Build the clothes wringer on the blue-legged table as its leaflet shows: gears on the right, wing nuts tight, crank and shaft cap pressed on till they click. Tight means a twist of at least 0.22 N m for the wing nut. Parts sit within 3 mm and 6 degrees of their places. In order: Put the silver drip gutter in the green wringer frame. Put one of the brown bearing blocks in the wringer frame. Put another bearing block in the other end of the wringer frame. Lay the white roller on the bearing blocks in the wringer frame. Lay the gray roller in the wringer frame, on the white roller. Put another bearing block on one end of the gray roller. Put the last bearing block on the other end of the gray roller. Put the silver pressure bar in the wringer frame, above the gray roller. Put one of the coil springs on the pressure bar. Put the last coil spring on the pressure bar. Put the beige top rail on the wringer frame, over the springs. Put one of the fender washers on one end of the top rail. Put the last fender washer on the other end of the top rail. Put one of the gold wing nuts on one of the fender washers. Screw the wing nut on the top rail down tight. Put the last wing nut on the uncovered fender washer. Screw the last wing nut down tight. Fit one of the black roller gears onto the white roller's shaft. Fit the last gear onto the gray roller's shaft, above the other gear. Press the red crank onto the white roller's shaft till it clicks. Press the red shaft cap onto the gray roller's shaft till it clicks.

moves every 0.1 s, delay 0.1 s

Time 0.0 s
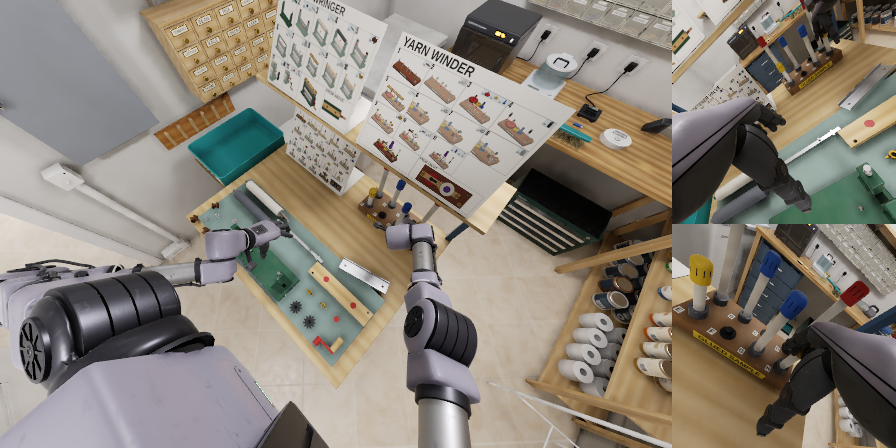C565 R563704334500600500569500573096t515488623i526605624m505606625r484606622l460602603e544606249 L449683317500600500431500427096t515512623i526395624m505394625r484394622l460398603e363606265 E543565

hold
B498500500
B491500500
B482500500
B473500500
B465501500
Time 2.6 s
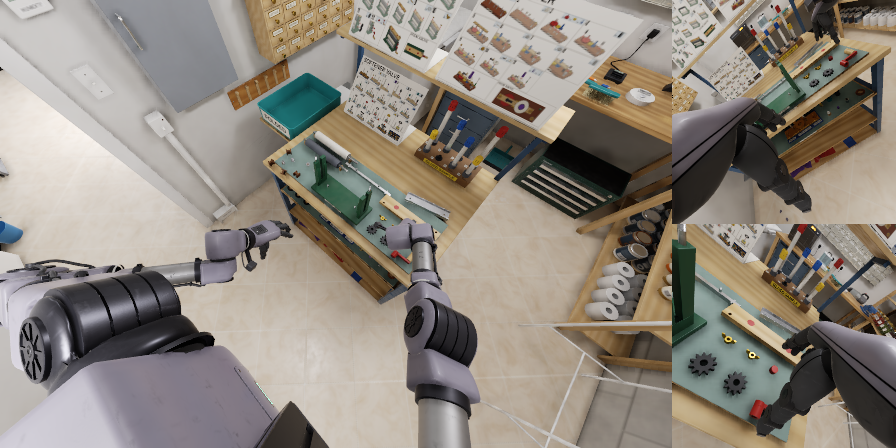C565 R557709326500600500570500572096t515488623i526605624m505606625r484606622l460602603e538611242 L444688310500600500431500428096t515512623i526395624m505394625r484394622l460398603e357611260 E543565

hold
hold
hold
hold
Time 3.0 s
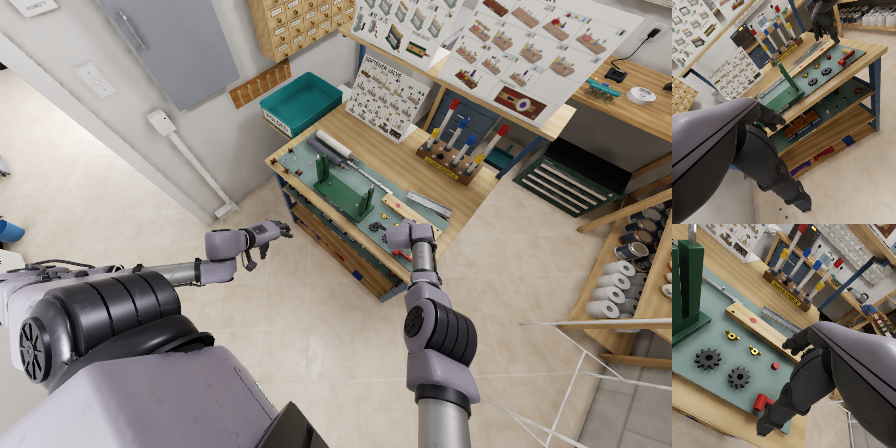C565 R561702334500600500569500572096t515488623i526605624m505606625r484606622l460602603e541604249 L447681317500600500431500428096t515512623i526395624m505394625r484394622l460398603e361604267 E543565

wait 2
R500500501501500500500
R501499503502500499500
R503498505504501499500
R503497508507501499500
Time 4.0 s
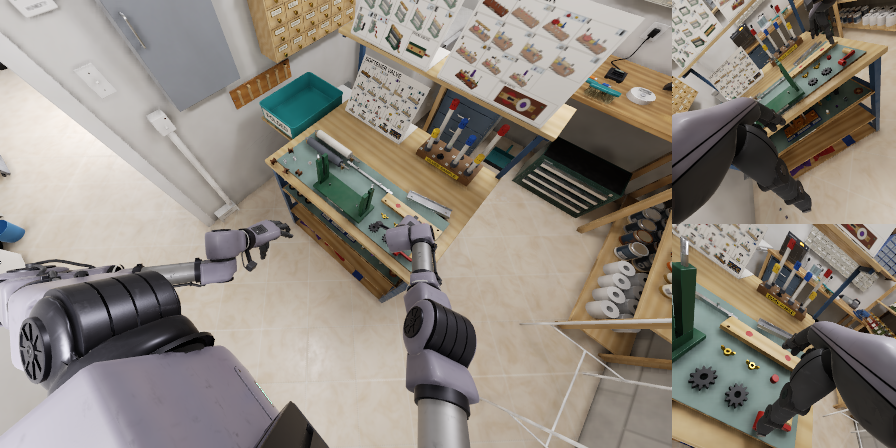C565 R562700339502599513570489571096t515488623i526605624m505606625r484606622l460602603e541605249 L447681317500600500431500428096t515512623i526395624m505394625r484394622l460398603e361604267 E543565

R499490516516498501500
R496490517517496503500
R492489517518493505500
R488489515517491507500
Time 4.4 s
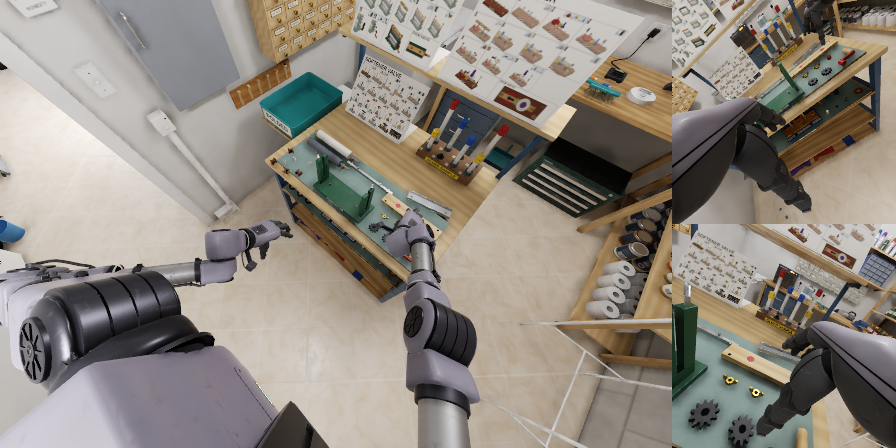C565 R562696346500593535568474569096t515488623i526605624m505606625r484606622l460602603e541605249 L447681317500600500431500428096t515512623i526395624m505394625r484394622l460398603e361604267 E543565

R486488513516489510500e499503497
R485489509515488513500e500504498
R484490504512486515500e502506496
R488491498509484516500
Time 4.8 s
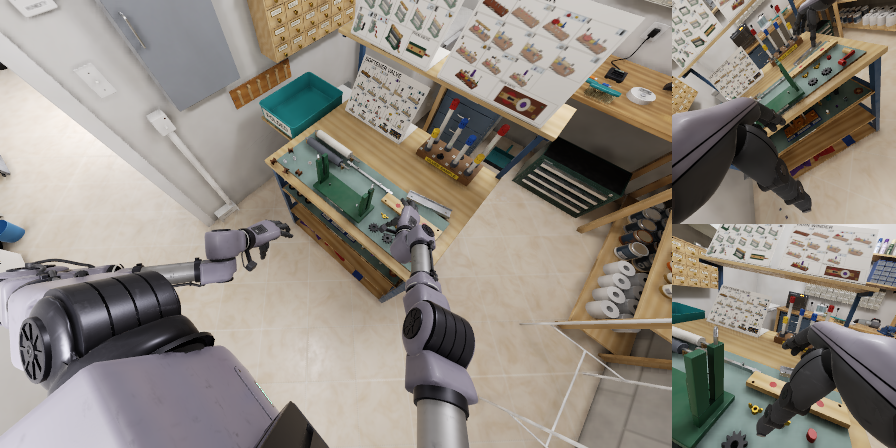C565 R555691353481581555561466572096t515488623i526605624m505606625r484606622l460602603e541606248 L447681317500600500431500428096t515512623i526395624m505394625r484394622l460398603e360604267 E543565

R497491492506484517500
R511492484502484517500
R530493474498487514500e512523480
R546494466495490509500e514525475
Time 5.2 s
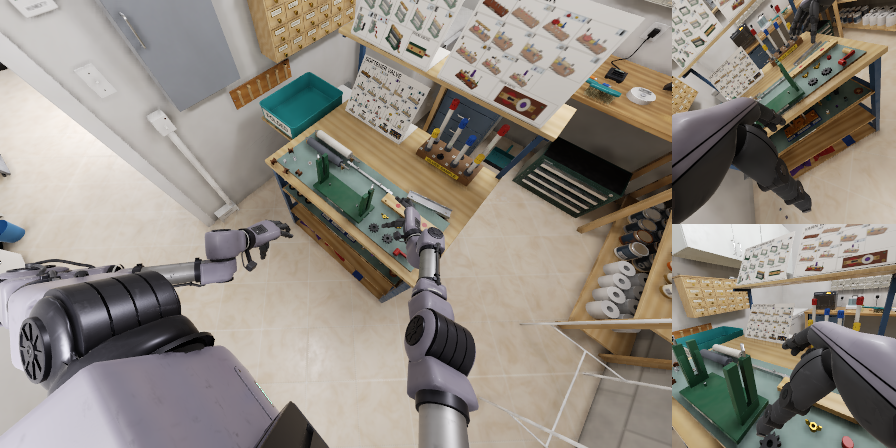C565 R553687350450568554551472582096t515488623i526605624m505606625r484606622l460602603e543611244 L447681317500600500431500428096t515512623i526395624m505394625r484394622l460398603e361604267 E543565

R555494460493494505500
R559493456491497501500
R559491452490500497500
R558489451491501494500
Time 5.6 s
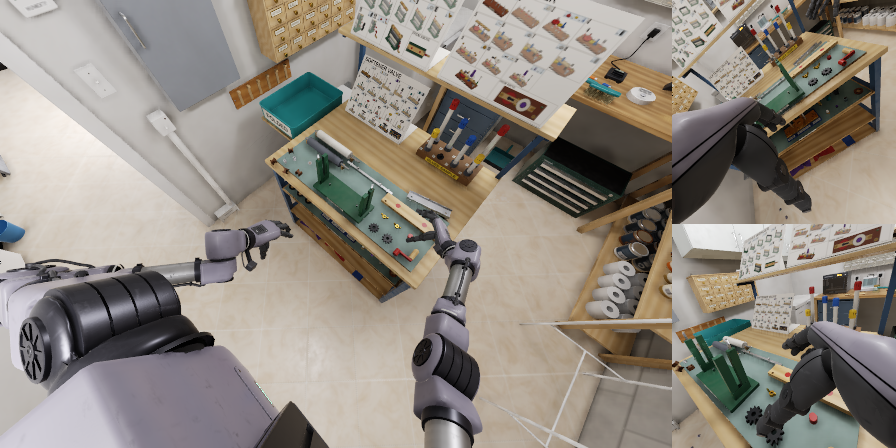C565 R574684333440568542544485589096t515488623i526605624m505606625r484606622l460602603e548622233 L447681317500600500431500428096t515512623i526395624m505394625r484394622l460398603e361604267 E543565

R555487448491502493500
R552483445490504491500
R547480443490505490500
R541478443490505489500
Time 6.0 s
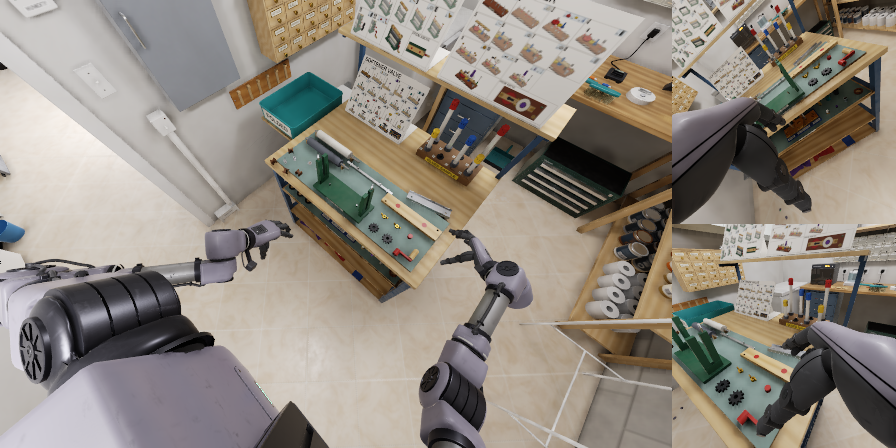C565 R597679310449580533546493588096t515488623i526605624m505606625r484606622l460602603e552631219 L447681317500600500431500428096t515512623i526395624m505394625r484394622l460398603e361604267 E543565

R536475444490505489500
R530473443489506490500
R525472444489507490500
R520472448490508490500
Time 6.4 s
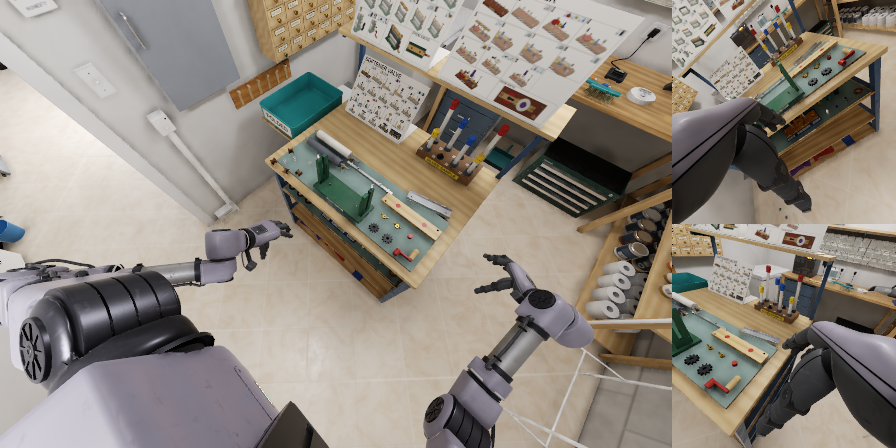C565 R613669285465591523553499585096t515488623i526605624m505606625r484606622l460602603e555638205 L447681317500600500431500428096t515512623i526395624m505394625r484394622l460398603e361604267 E543565

R514471450491508490500
R510470452491508490500
R506471456492508491500
R503471459493508492500
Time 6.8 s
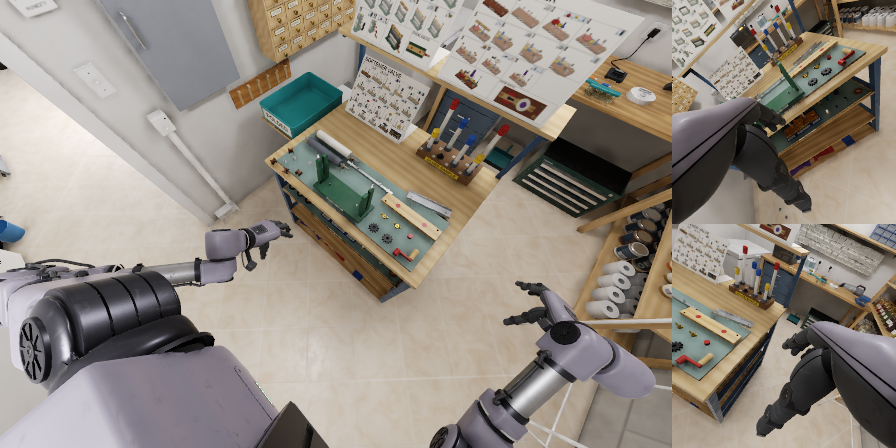C565 R621657263481597514563501577096t515488623i526605624m505606625r484606622l460602603e556641192 L447681317500600500431500428096t515512623i526395624m505394625r484394622l460398603e361604267 E543565

R500473463494507493500
R498475467495506493500
R496477471496506493500
R495479475497506494500
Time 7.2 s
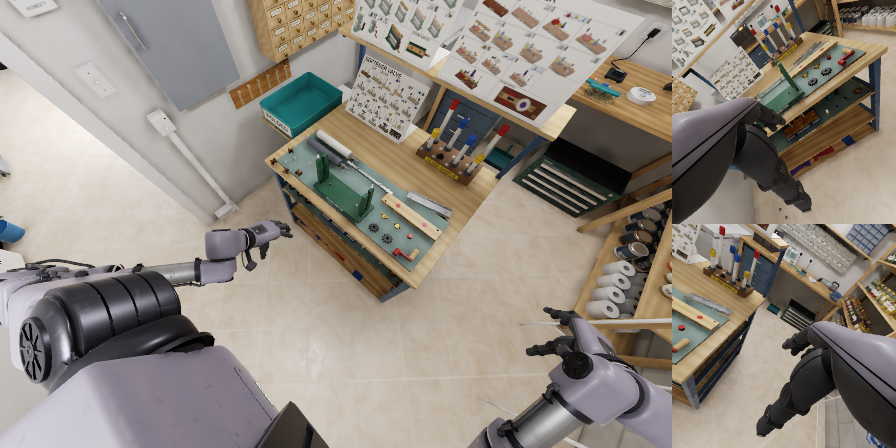C565 R621646247494600506572500569096t515488623i526605624m505606625r484606622l460602603e557642181 L447681317500600500431500428096t515512623i526395624m505394625r484394622l460398603e361604267 E543565

R495482479497505495500
R496485483497504496500
R496489486498503497500
R497492490499502498500
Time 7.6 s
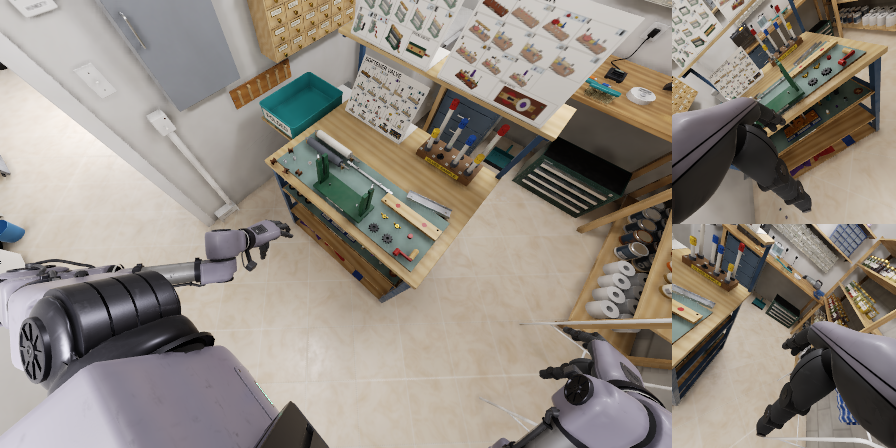C565 R620638237503600502577496563096t515488623i526605624m505606625r484606622l460602603e557642175 L447681317500600500431500428096t515512623i526395624m505394625r484394622l460398603e361604267 E543565

R498495494
hold
R500499499
R500500500
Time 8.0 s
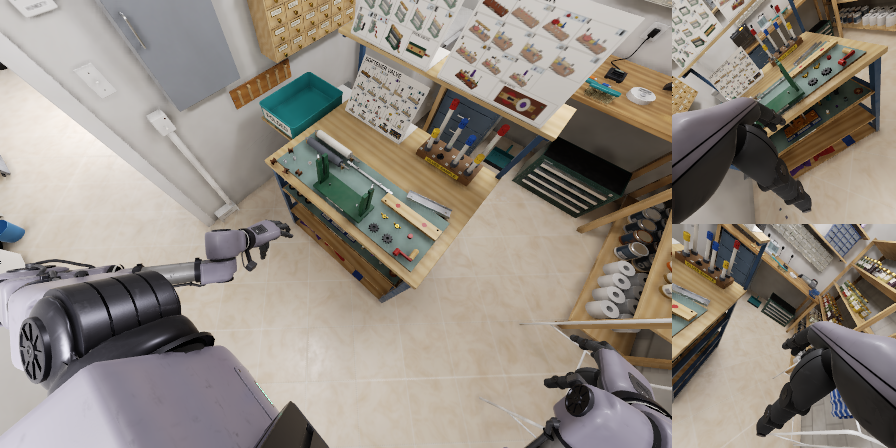C565 R619636234505600501578495562096t515488623i526605624m505606625r484606622l460602603e557642173 L447681317500600500431500428096t515512623i526395624m505394625r484394622l460398603e361604267 E543565

R500500500
hold
hold
L509490508500499500500
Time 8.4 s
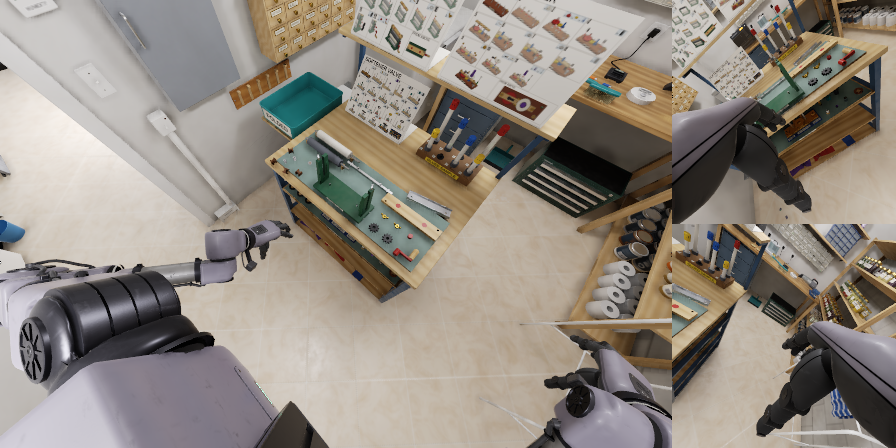C565 R619636234504600501578496562096t515488623i526605624m505606625r484606622l460602603e557642173 L447681317500600500431500428096t515512623i526395624m505394625r484394622l460398603e361604267 E543565

L519480518501498500500
L528471526501498500500
L530468528501497500500
L532465530501497500500
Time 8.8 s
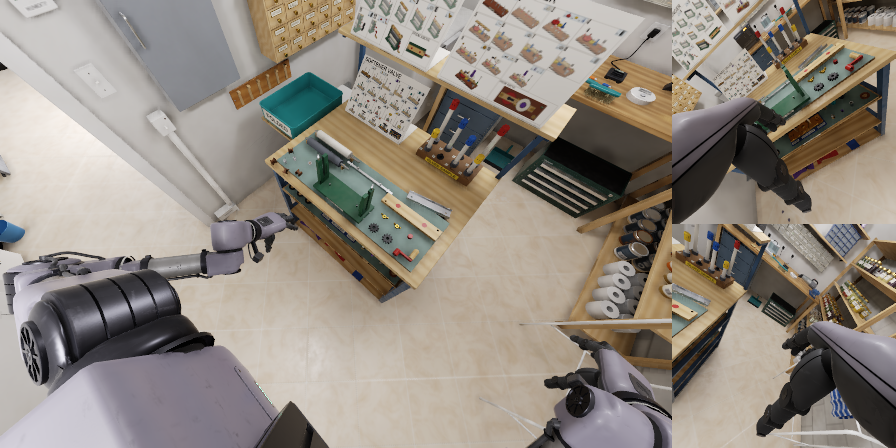C565 R619636234505600501578496562096t515488623i526605624m505606625r484606622l460602603e557642173 L453674323500600501433501426096t515512623i526395624m505394625r484394622l460398603e364607272 E543565

L533465530501497500500
L533466530502497500500
L532466530502497500500
L532466529501497500500
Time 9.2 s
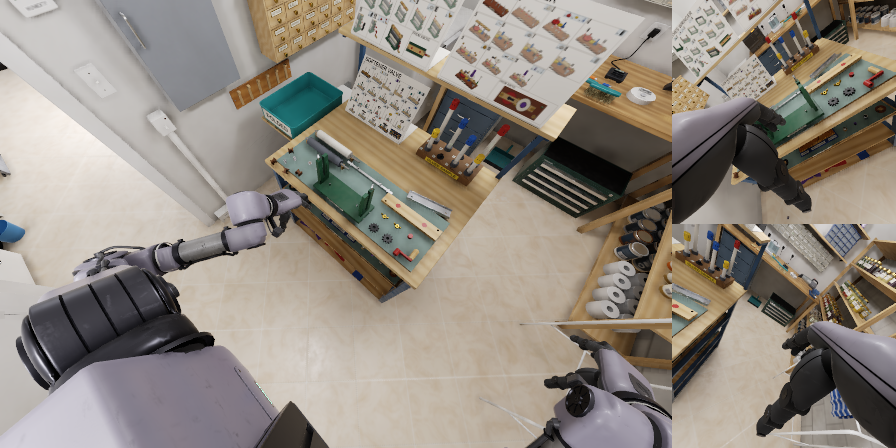C565 R619636234505600501578496562096t515488623i526605624m505606625r484606622l460602603e557642173 L467660336501600502436502423096t515512623i526395624m505394625r484394622l460398603e378624279 E543565

L532465530501497500500
L532466529501497500500
L531466529502497500500
L529469527502497500500
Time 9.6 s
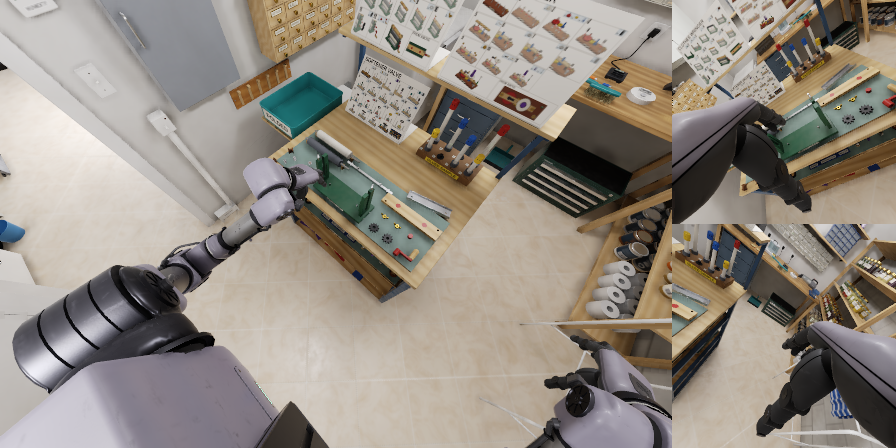C565 R619636234505600501578496562096t515488623i526605624m505606625r484606622l460602603e557642173 L480646348501600503439503421096t515512623i526395624m505394625r484394622l460398603e408640286 E543565

L523475522
L514485513
hold
hold
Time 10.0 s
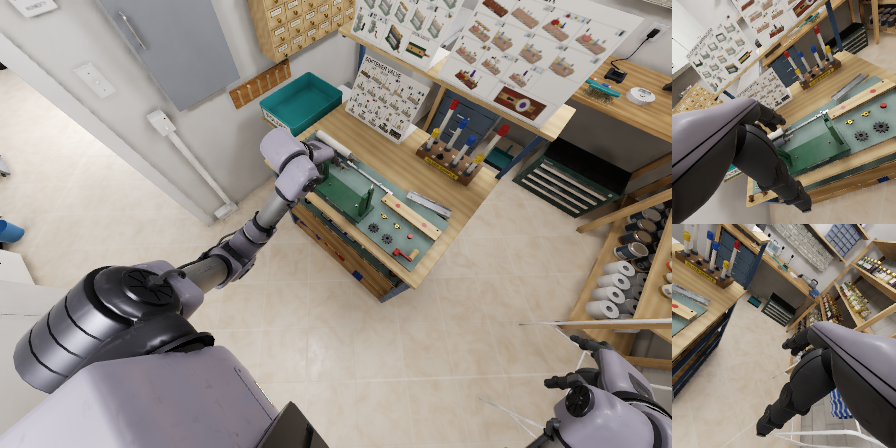C565 R619635234505600501578495562096t515488623i526605624m505606625r484606622l460602603e557642173 L490635357501600504441504419096t515512623i526395624m505394625r484394622l460398603e431642293 E543565

hold
hold
L500500500
B501502500
B502508500
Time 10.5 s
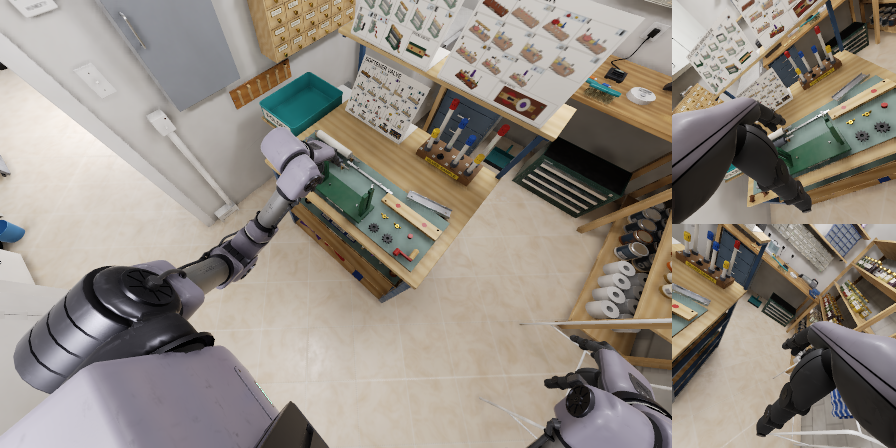C565 R619636234504600501578496562096t515488623i526605624m505606625r484606622l460602603e557642173 L490636357501600505441504419096t515512623i526395624m505394625r484394622l460398603e432642293 E543565

B503518500
B505528499
B507536499
B508544499
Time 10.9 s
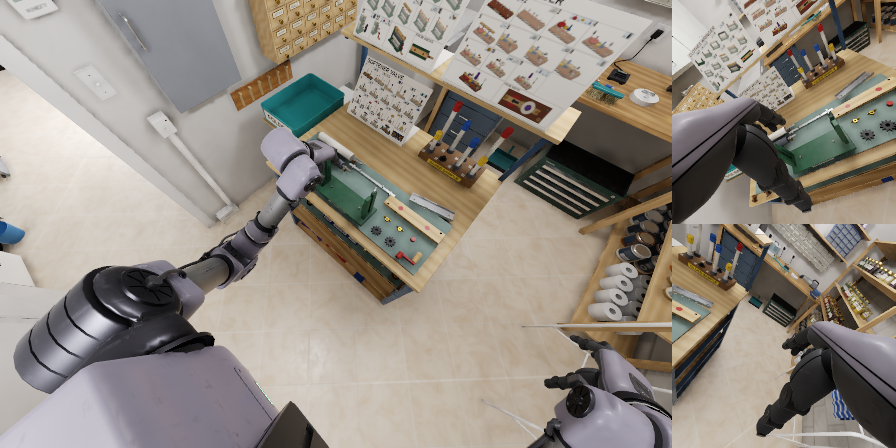C565 R617633234504600501578496563096t515488623i526605624m505606625r484606622l460602603e556639172 L487633356501600505442504419096t515512623i526395624m505394625r484394622l460398603e429639292 E543565

B509552499
B511559499
B512563499
B513568499
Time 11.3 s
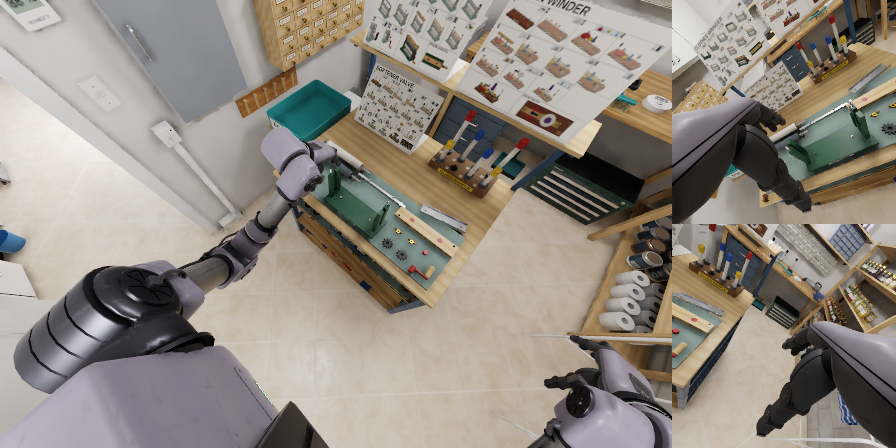C565 R617638236504600502578496563096t515488623i526605624m505606625r484606622l460602603e556645174 L488638358501600505442504419096t515512623i526395624m505394625r484394622l460398603e430645294 E543565

B513569499
B513571498
B513571498
B513570498
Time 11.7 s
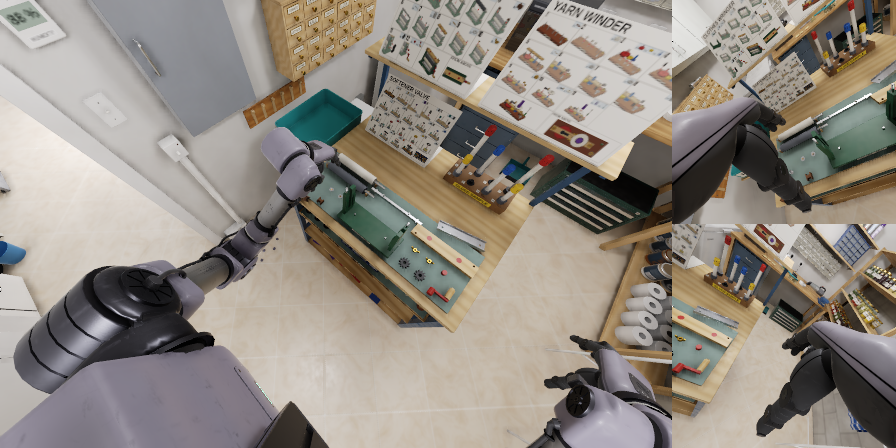C565 R619636236504600502578496563096t515488623i526605624m505606625r484606622l460602603e559643174 L490636358501600505442504419096t515512623i526395624m505394625r484394622l460398603e432643293 E543565

B512568499
B511563499
B510558499
B510551499
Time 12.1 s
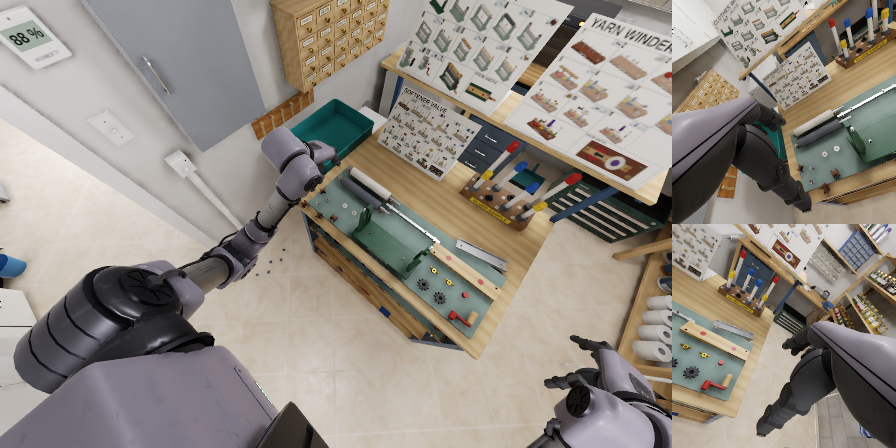C565 R625635238504600501578496562096t515488623i526605624m505606625r484606622l460602603e564641177 L496634361501600505441504419096t515512623i526395624m505394625r484394622l460398603e437641296 E543565

B508543499
B507536499
B505527500
B503518500
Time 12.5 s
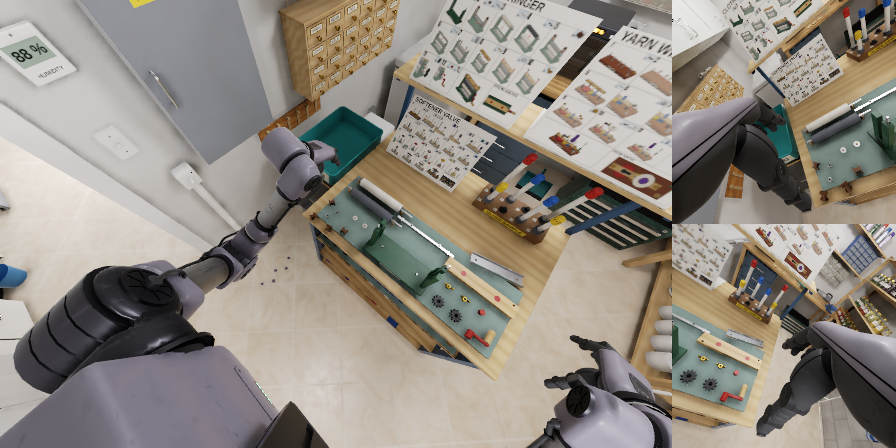C565 R621636236504600502578496563096t515488623i526605624m505606625r484606622l460602603e560642174 L491636357501600505442504419096t515512623i526395624m505394625r484394622l460398603e433642292 E543565

hold
hold
hold
hold
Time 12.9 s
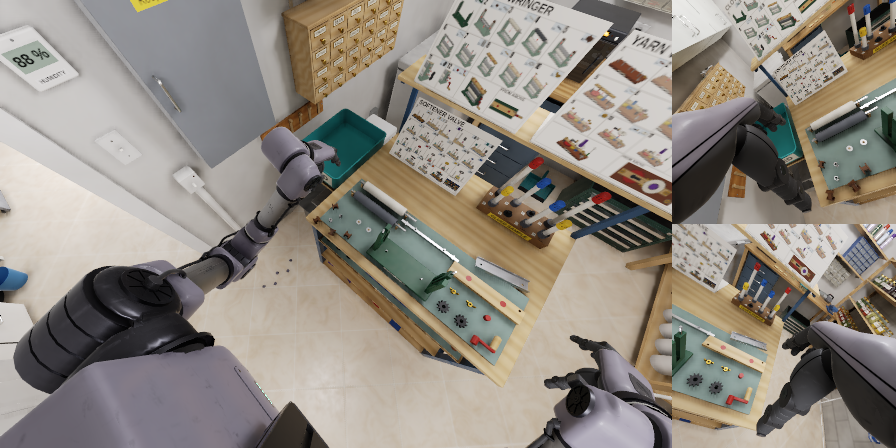C565 R622636236504600501578496563096t515488623i526605624m505606625r484606622l460602603e561642174 L493636357501600505442504419096t515512623i526395624m505394625r484394622l460398603e435642293 E543565

hold
hold
R500501500 L500501500
R500505500e500505500 L500505500e500505500
R500511500e500511500 L500511500e500511500
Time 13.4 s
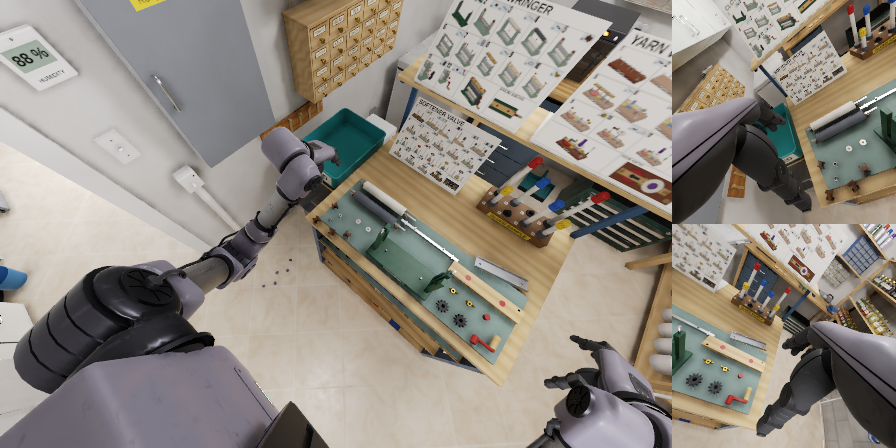C565 R622636236504600501578496563096t515488623i526605624m505606625r484606622l460602603e561642174 L493636358501600505442504419096t515512623i526395624m505394625r484394622l460398603e434642293 E543565

R500517500e501518500 L500517500e500518501
R500522500e500522500 L500522500e500522500
R500526500e498524499 L500526500e499524498
R500528500e496524498 L500528500e498524496
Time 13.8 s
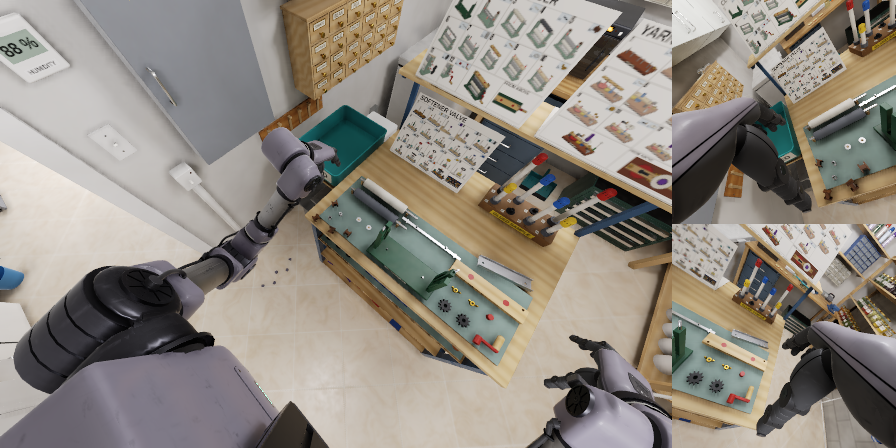C565 R622636235504600501578496562096t515488623i526605624m505606625r484606622l460602603e561642173 L493636358501600505442504419096t515512623i526395624m505394625r484394622l460398603e435642293 E543565

R500524500e498522499 L500523500e499522498
R500520500e500521500 L500520500e500521500
R500520500e501521500 L500521500e500521500
R500521500e500521500 L500522500e500521500
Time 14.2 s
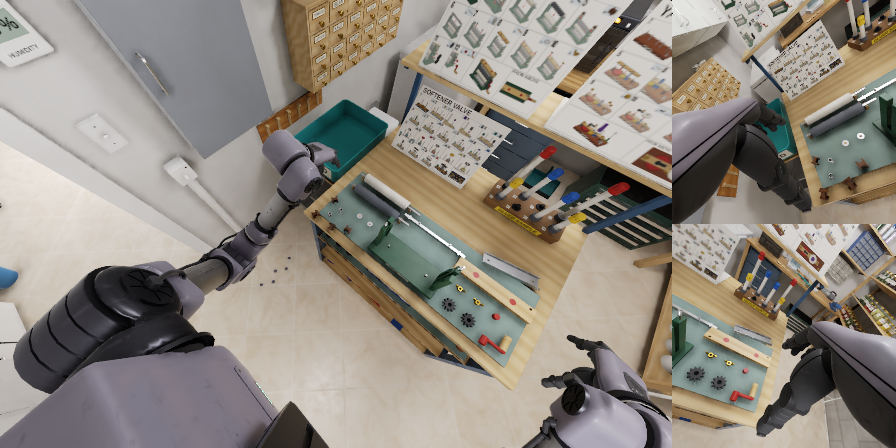C565 R624637233504600501578496562096t515488623i526605624m505606625r484606622l460602603e561642171 L495637356501600505441504419096t515512623i526395624m505394625r484394622l460398603e436642291 E543565

R500522500e500521500 L500522500e500521500
R500522500e500521500 L500521500e500521500
R500521500e500521500 L500520500e500521500
R500520500e501521500 L500520500e500521501
